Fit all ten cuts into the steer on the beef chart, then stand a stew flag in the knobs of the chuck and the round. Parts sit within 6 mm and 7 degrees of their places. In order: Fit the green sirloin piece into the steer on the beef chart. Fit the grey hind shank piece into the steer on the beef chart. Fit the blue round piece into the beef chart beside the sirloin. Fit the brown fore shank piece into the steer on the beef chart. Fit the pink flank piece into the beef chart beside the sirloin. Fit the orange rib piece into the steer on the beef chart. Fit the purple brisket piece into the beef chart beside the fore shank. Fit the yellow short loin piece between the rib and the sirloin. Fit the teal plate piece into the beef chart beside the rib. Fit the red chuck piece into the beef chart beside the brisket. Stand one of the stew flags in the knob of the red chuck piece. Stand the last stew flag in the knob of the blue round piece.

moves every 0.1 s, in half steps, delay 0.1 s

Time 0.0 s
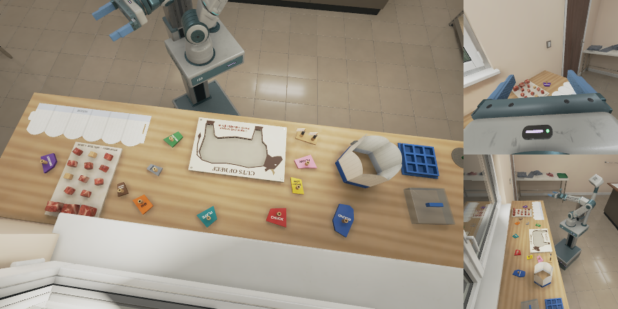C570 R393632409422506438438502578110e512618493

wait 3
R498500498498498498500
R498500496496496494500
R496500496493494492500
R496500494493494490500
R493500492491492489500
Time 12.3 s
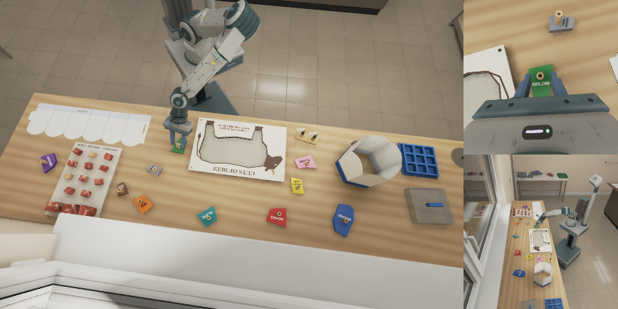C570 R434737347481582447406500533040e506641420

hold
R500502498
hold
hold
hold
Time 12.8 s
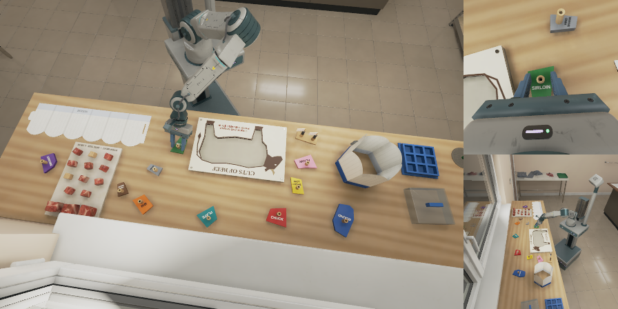C570 R434739346481582446406500533040e506642419

R500500502500500500460
hold
R500500500
hold
hold
hold
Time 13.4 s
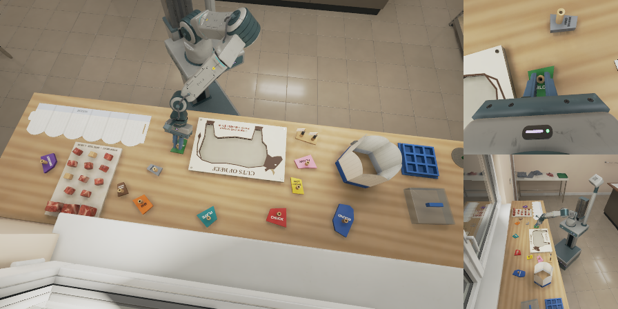C570 R434739346481582446406500533014e506642419

R500486500
R500462500
R512440497500498500500
R534432492500494500500
R563442484500490500500
R591462478500488500500e529484548
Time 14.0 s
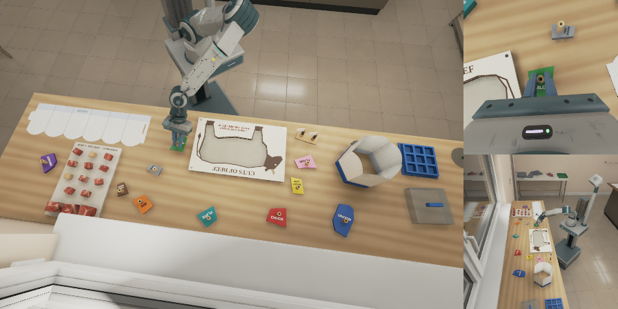C570 R438727345483582446405500530014e505632428

R606484473500488500500e543504541
R612496472500488500500e544514535
R612500472500488500500
R612500472500488500500
R604502473500488500500
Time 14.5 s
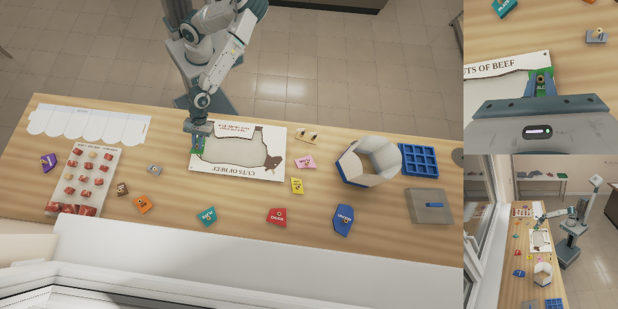C570 R468724338489582444402500519014e515635437

R591502476500490500500
R567506483500492500500
R547510489
R526510494
hold
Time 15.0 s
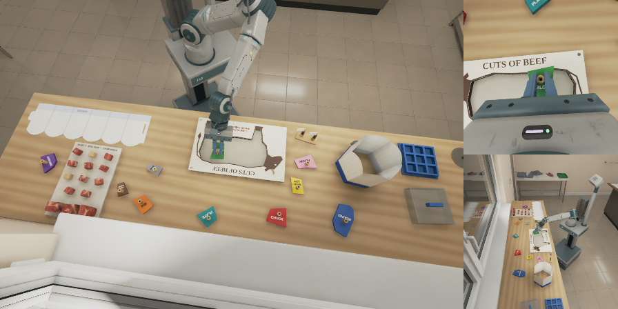C570 R484725334492582444401500514014e521639440

R502502500
hold
hold
hold
R496520500500498498500e499506490
R494540500
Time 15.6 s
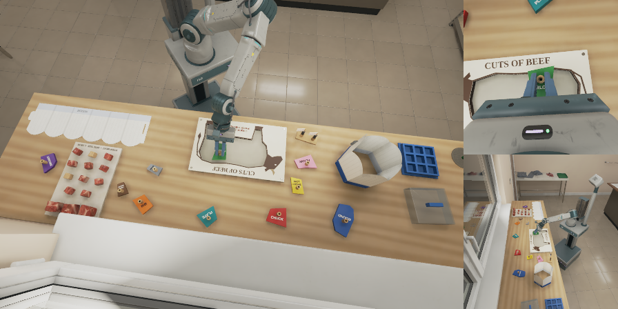C570 R484727334493582444401500513014e521640439

R496546498498498498500
R498534498
R500524502
R500520502
R500514500
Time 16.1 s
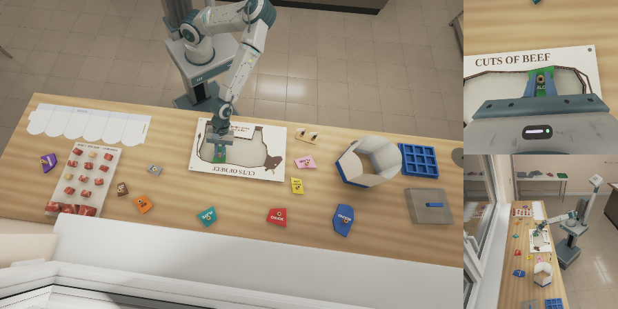C570 R484735334494582443401501513014e521643435

R500510500
R500504500
hold
hold
R500500500
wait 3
R500500500500500500525
hold
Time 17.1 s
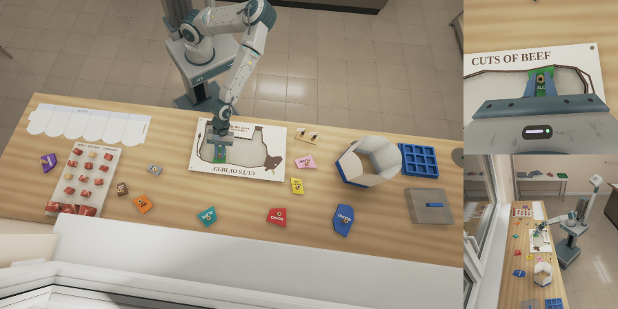C570 R484736334494582443401501513020e521643435

hold
hold
R500490500
R500466500
R488448499500496500500
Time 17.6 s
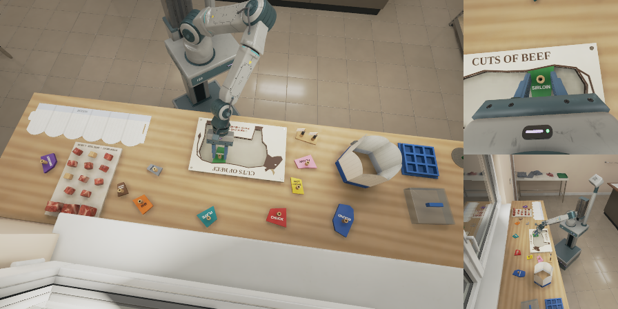C570 R484734334494582443401501512039e520642436

R458454495502488500500
R423472491502480500500
R399490487500474498500e432476444
R393496487500472498500
R391500487500472500500
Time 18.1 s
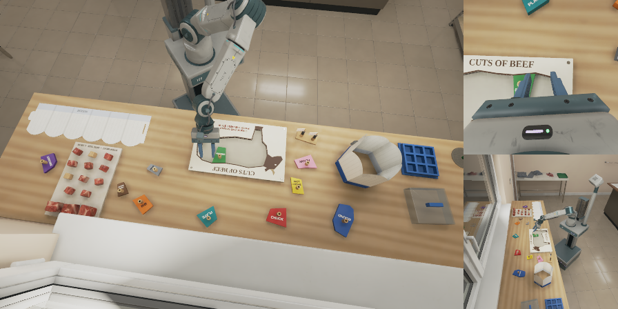C570 R465727332503582443400501496039e507635427

R391500487500472500500
R387500490500472500500e421510433
R389500489500472500500e417516433
R389500489500472500500e414520436
R389500489500472498500e406522440
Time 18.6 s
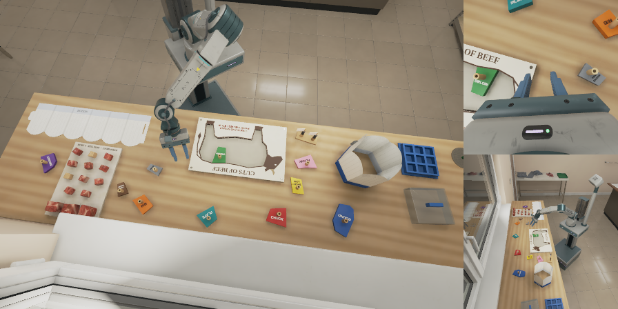C570 R437727329516582446404500472039e486637411

R389500489500472498500e402528444
R395500489500472500500
R409500490500476500500
R427500493500482500500
R448500495498488500500
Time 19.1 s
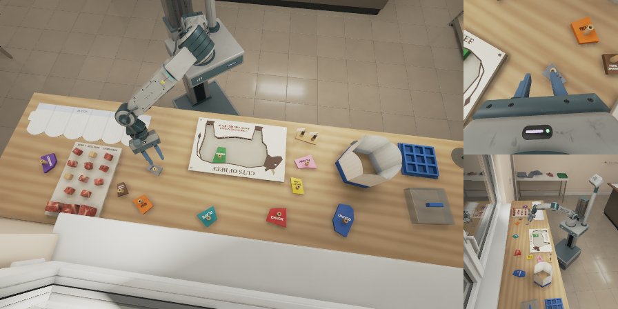C570 R413727326528582451412501452039e464644400

R466500496498492500500
hold
hold
hold
hold
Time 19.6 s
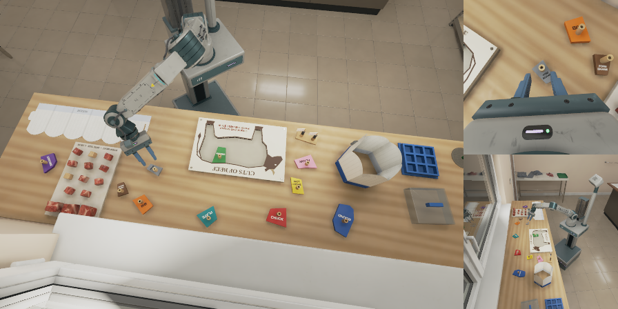C570 R408727326529582451414500449039e459645399

hold
R507524484
R516546467
R518554463
R514540473
R509524485
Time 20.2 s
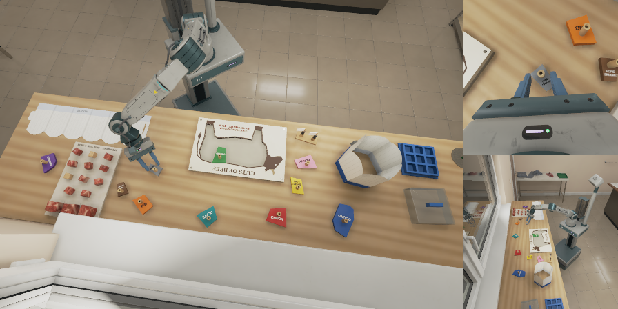C570 R411736320529582451414500449039e459651395

R507518489
hold
hold
hold
R500500500500500500460
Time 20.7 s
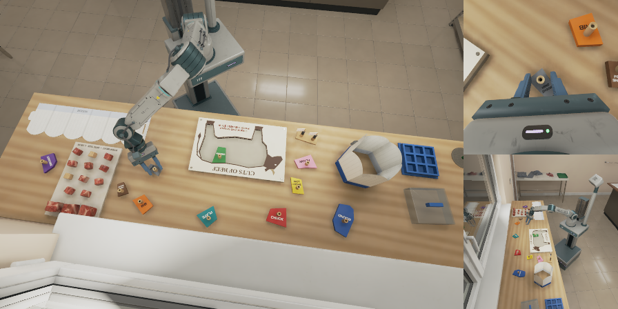C570 R412738318529582451414500449039e459653394

hold
hold
hold
R500496500
R500474500
R504450502500502500500e515478511
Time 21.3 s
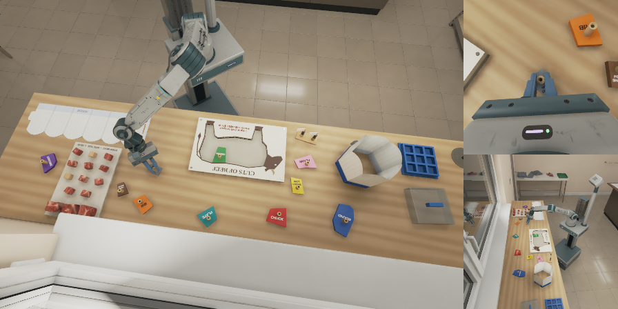C570 R412737318529582451414500449014e459652395

R515434513500514500500
R532438526500528500500
R553452541500536500500
R568472554500540502500
R576488559500540502500
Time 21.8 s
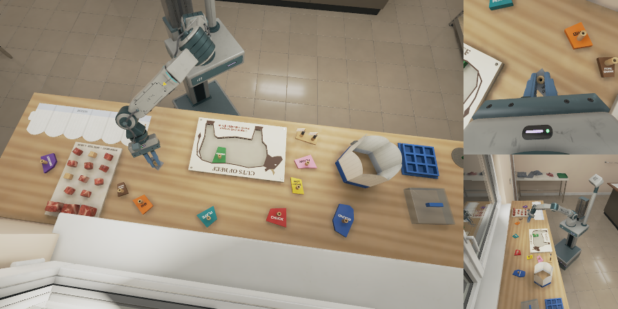C570 R419724324520582446406500466014e475639405

R578496563500542502500e601458573
R576500563502542500500e597466578
R576500563502542500500e592472582
R576500563500540500500
R576500563500540502500
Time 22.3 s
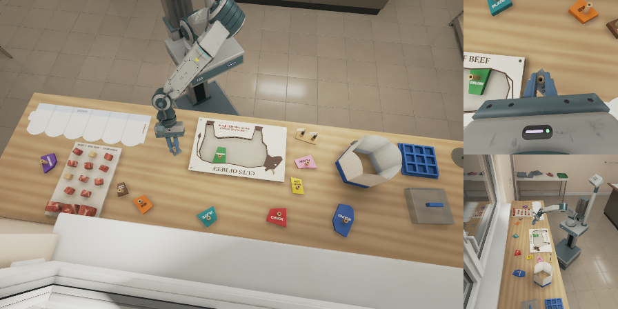C570 R439724340499582443400501502014e499630425

R576500563500542502500
R577500565500542502500e569488598
R575500565500542502500e569500598
R575500565502540500500e580524595
R566502556500536500500
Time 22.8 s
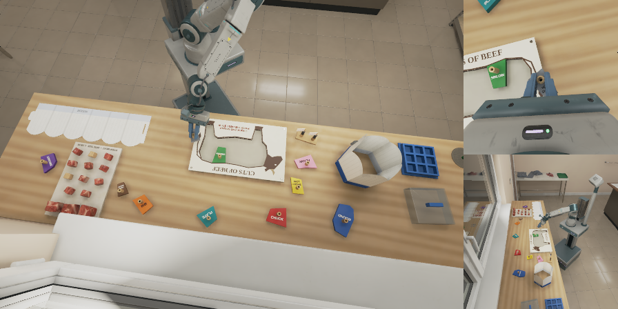C570 R460724358477582447408500539014e516628449

R553504547500532500500
R538508534500522500500
R526512522500512500500
R513510511
hold
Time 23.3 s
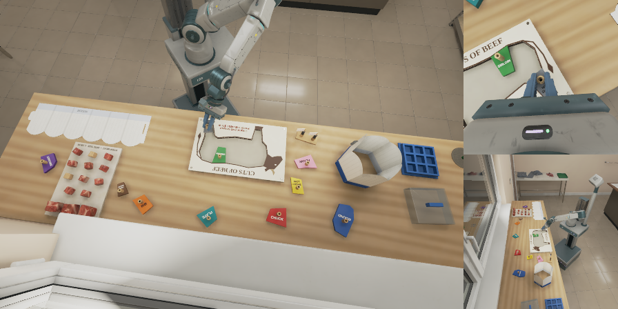C570 R470726366469582451415500553014e530639461

hold
hold
hold
R498524500500500498500
R498546500500500496500
R496548500
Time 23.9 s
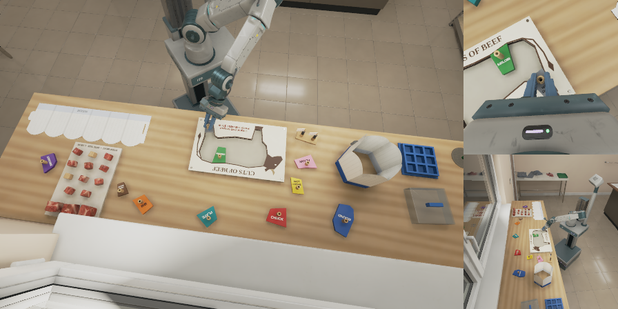C570 R470730366470582451416501554014e529638459

R500534500
R500524502
R500520500
R500516500
R500510500
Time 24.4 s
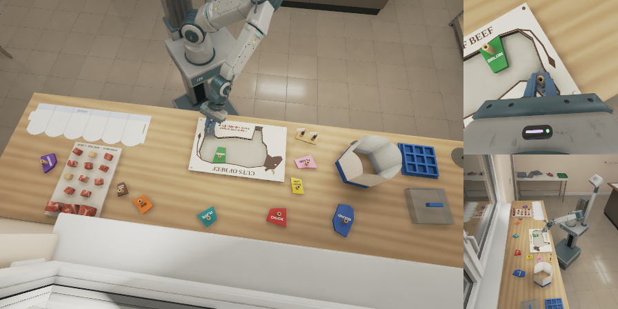C570 R469736366471582451416502554014e528639454

hold
hold
R500500500
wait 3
R500500500500500500525
hold
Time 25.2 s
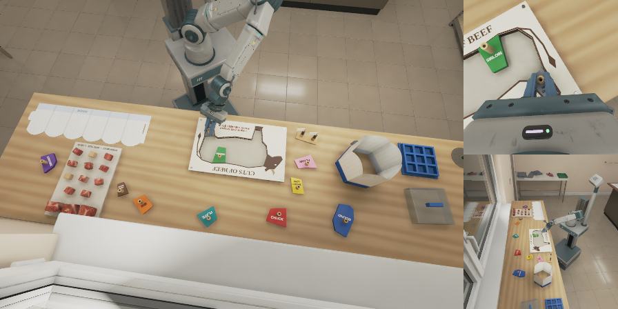C570 R469737366471582451416502553020e528639454

hold
hold
hold
R500480500
R500454500
R494436496500490498500
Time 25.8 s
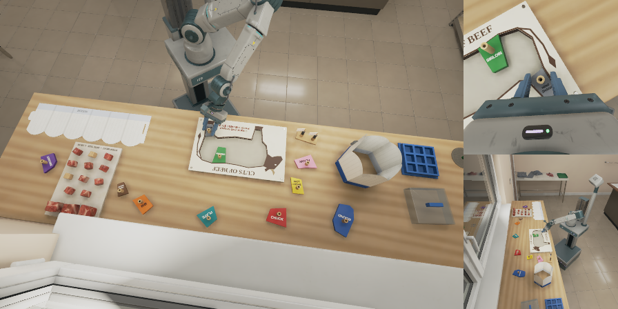C570 R469733365471582451415502553039e527637457

R485436493500478500500
R477432487500470500500e430420507
R477428487500466500500e425424511
R481424487500464500500e421428515
R479424487500464500500e421434517
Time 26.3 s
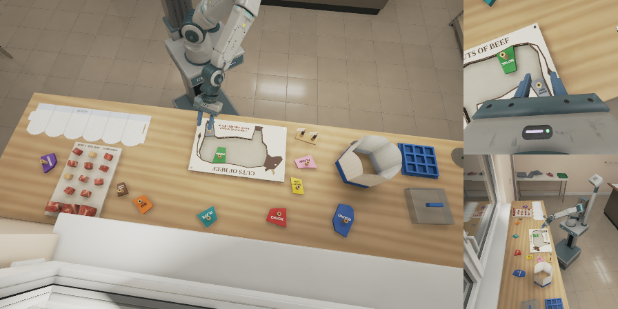C570 R465717363482582446406502534039e511620460

R479422485500464500500e425442517
R479422487500464500500e429452517
R479432489500468500500
R483442491500472500500
R487458493500480500500
